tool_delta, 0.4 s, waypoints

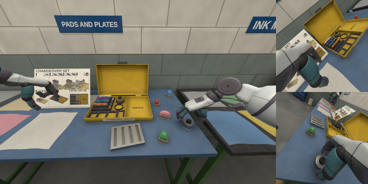R 300 408 393, 0 100 1, -98 0 21, 71, tips 21 12 153, 30 104 154, 6 104 154. L -469 277 395, 0 100 1, -35 1 -94, 39, tips 21 -17 153, 21 -99 155, 8 -54 93. Base. Camera 1303, 0 48 88, 100 0 0

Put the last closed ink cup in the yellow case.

R500501509500500500499t500500500i500500500m500500500 L500500500500500499501t500500500i500500500m500499500
